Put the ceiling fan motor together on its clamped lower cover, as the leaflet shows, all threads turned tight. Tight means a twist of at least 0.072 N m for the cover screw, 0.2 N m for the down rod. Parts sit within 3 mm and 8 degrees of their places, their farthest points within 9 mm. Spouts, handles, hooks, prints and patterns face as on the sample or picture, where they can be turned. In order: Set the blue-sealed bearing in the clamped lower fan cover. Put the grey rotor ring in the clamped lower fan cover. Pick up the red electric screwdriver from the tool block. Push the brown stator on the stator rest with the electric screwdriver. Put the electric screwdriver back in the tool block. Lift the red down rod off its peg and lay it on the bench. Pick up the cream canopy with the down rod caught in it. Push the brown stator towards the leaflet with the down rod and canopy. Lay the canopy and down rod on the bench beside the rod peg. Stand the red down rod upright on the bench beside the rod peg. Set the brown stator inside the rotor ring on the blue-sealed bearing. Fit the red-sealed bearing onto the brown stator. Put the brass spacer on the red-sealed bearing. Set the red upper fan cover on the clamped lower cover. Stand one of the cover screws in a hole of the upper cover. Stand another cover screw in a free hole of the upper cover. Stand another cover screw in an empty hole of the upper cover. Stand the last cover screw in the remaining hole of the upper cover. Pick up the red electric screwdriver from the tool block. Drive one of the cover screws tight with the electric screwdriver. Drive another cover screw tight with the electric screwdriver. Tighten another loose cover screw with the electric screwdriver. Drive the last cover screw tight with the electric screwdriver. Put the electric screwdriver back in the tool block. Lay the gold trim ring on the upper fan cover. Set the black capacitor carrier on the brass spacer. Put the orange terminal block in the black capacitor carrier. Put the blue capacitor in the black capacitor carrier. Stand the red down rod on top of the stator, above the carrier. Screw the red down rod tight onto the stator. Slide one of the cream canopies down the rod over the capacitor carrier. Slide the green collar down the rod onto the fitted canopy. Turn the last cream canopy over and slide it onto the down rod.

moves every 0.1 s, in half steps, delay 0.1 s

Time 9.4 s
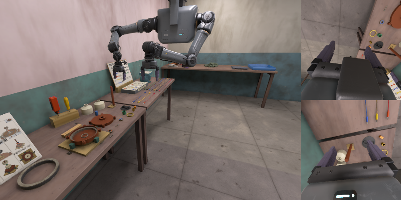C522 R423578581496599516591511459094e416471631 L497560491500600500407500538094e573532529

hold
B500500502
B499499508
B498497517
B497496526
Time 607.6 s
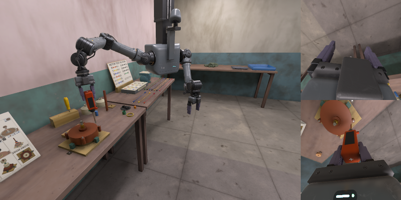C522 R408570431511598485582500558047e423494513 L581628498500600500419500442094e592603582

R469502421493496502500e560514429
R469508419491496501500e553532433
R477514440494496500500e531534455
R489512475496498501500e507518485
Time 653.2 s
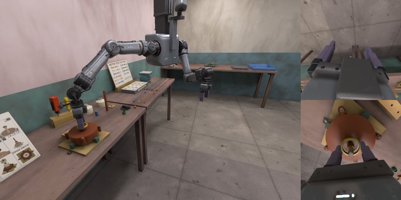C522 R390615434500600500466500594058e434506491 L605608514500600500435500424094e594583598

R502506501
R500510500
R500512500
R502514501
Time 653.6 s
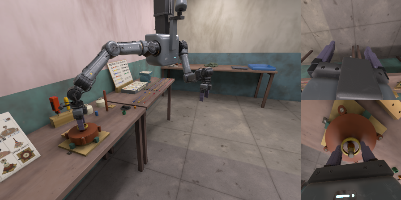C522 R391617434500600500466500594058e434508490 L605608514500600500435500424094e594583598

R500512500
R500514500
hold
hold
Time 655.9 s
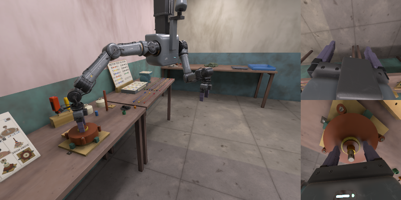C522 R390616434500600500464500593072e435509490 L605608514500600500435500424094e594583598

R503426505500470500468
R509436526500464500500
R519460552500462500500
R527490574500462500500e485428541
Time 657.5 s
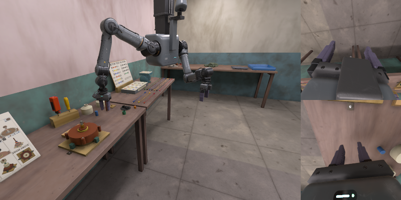C522 R413615493500600500400500508040e433473506 L605608514500600500435500424094e594583598

R529520581500462500500
R529520581500462500500
R531520581500462500500
R529520581500464500500
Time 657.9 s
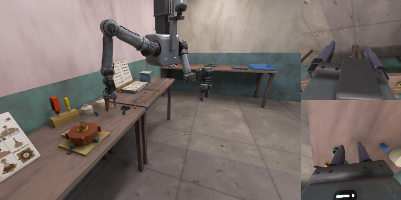C522 R419619511500600500402500479040e432475504 L605608514500600500435500424094e594583598

R530520579501464498500
R530520579500462500500
R531520581500462500500
R531520581500462500500e499566470
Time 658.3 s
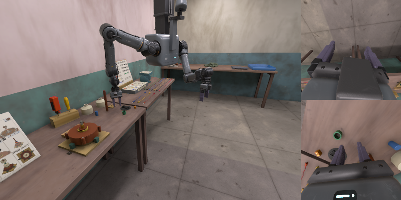C522 R426624528500600500412500452040e431484500 L605608514500600500435500424094e594583598

R530520579500462500500e506586460
R530520579500462500500e508602463
R528520576500464500500e503608476
R522524557500474500500e499588491
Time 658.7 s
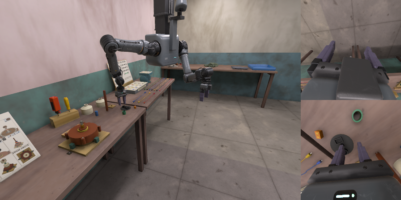C522 R433628546500600500430500429040e432505493 L605608514500600500435500424094e594583598

R512524533500484500500e500560500
R506518513
R500508506500498500500
hold
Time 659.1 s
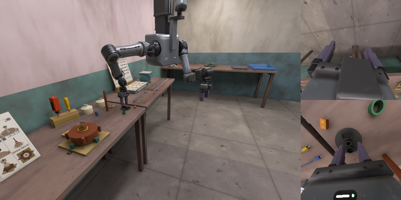C522 R434632550500600500435500424040e432514493 L605608514500600500435500424094e594583598

R500502500
hold
hold
hold
R503506503500498500500
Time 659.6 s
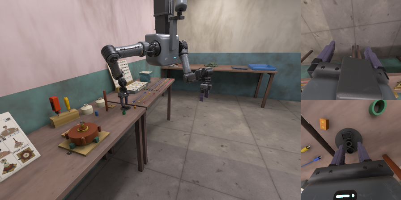C522 R434632550500600500435500424040e432514493 L605608514500600500435500424094e594583598

R507516504500496500500
R507526504
R505530506500498500500
R503528503
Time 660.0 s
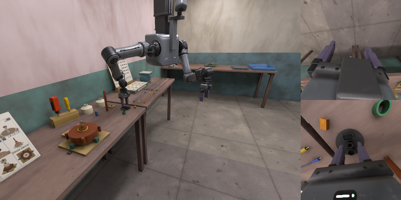C522 R435636551500600500436500423040e431519494 L605608514500600500435500424094e594583598

R502522501
hold
R500502500
hold
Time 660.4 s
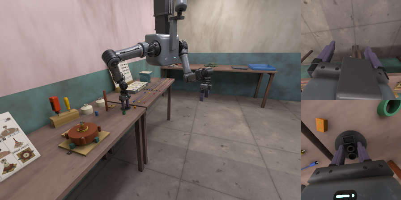C522 R436640551500600500437500422040e431521495 L605608514500600500435500424094e594583598

R499500502500500500460
hold
hold
hold
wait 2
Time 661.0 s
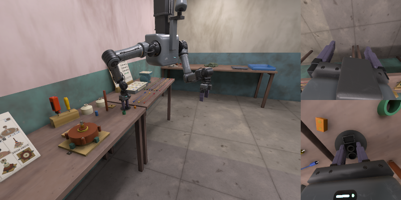C522 R436640552500600500437500422023e431521495 L605608514500600500435500424094e594583598

hold
hold
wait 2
R500484500
R498466493500502500500
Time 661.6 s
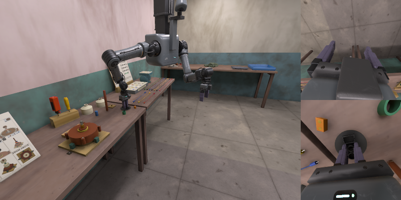C522 R436639552500600500437500422022e431520495 L605608514500600500435500424094e594583598

R486456464500512500500
R475456433501522498500
R468460414501524498500e513388492
R465464411502526501500
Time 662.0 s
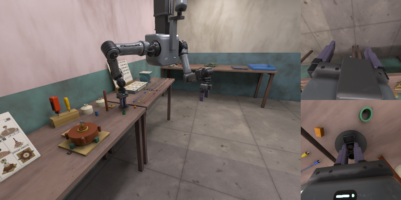C522 R431630539500600500427500431022e433502492 L605608513500600500435500424094e594583598

R464466409502526501500
R464468409500526500500
R465468407500526500500
R464468409500524500500
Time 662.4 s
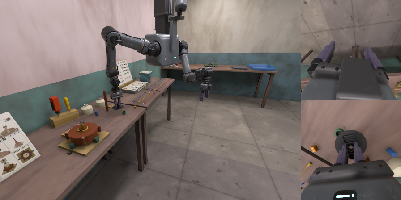C522 R423622519500600500415501448022e438483493 L605608514500600500435500424094e594583598

R465468407499524502500
R465468407499526502500
R465468407500526500500
R465468407498526499500
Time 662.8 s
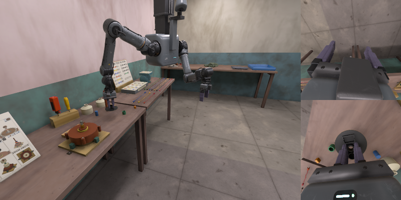C522 R415615499500600501406500465022e441474495 L605608514500600500435500424094e594583598

R466468409498526499500
R466468409500524500500
R464468409499524502500
R465468407499526502500
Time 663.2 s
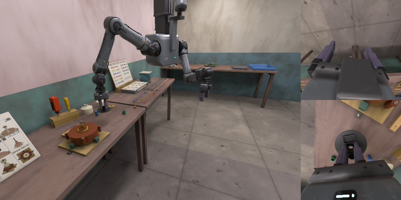C522 R407608478500600500401500484022e442471496 L605608514500600500435500424094e594583598

R466468407500526500500
R466468409500526500500
R464468409500526500500
R464468409498524499500
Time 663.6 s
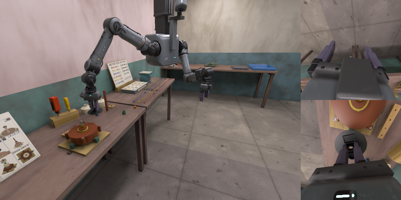C522 R399601458500600500400500504022e440474495 L605608514500600500435500424094e594583598

R466468409497524501500
R466472409499526502500
R469492419500526500500
R476514436500524500500
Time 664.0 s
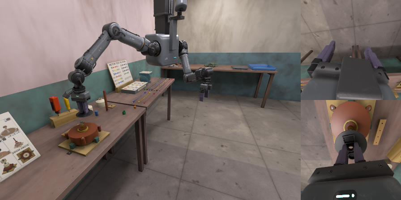C522 R392596439500600500403500524022e438484492 L605608513500600500435500424094e594583598

R486522464499516502500
R495518490
R499512497497502501500
hold
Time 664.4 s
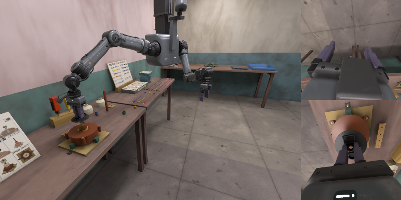C522 R390600434500600500405500531022e438491490 L605608514500600500435500424094e594583598

R500502500
hold
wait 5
R500502500503502499500
R502504501
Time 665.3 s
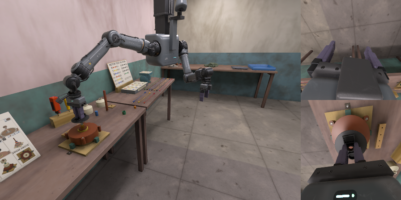C522 R390600434500600500405500532022e438492490 L605608514500600500435500424094e594583598

R502508501
R500510500
R500516500
R500518500
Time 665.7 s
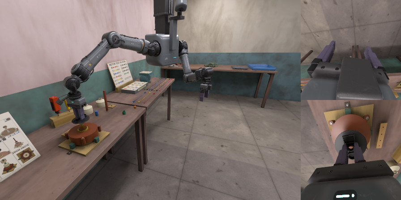C522 R390602434500600500405500532022e437494489 L605608514500600500435500424094e594583598

R500516500
R498512499
hold
hold
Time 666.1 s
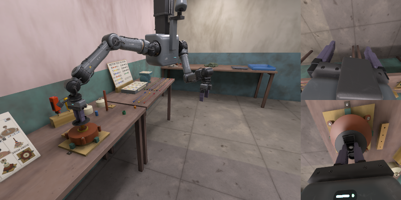C522 R390605434500600500405500532022e437496489 L605608514500600500435500424094e594583598

hold
R500508500
R500518500
R502520501
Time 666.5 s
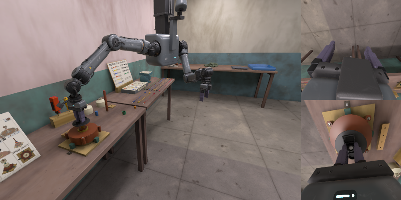C522 R390607434500600501405500532022e437498489 L605608514500600500435500424094e594583598

R500516500
R500514500
R500510500
R500504500
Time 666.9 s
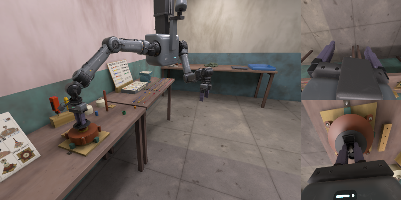C522 R390610434500600500405500532022e437500489 L605608514500600500435500424094e594583598

hold
hold
R500500500
hold
hold
hold
R500500500500500500513
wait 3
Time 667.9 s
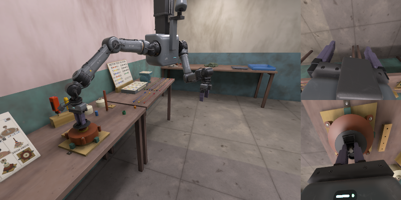C522 R390610434500600500405500532024e437500489 L605608514500600500435500424094e594583598

hold
hold
R500494500
R500478500
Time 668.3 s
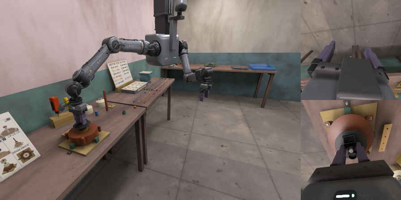C522 R390610434500600501405500532035e437500489 L605608514500600500435500424094e594583598

R503460505500502500500
R512448521500508500500
R523456541500512500500
R538488567500516500500
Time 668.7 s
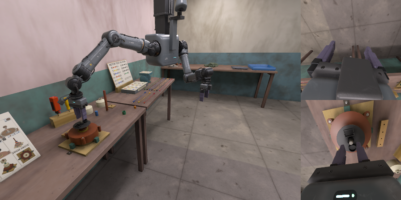C522 R393600438500600500407500537035e438487491 L605608513500600500435500424094e594583598

R550516585501518498509
R553524590501516498500
R553522590500516500500
R553522590502518501500
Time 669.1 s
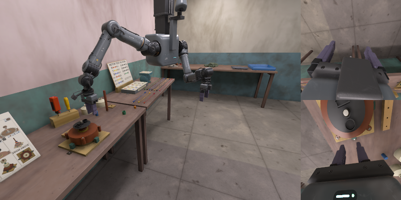C522 R404604458500600500413500549044e437475498 L605608514500600500435500424094e594583598

R553524590503518499500
R552524592501518498500
R551522590500516500500
R551522590500516500500
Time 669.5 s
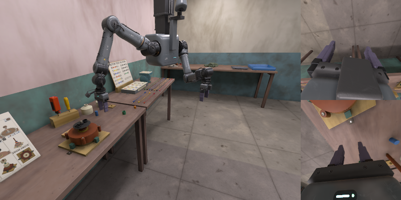C522 R416609478500600500420500560044e437470503 L605608514500600500435500424094e594583598

R551524590500518500500
R553524590501518498500
R551522590501516498500
R551522590500516500500
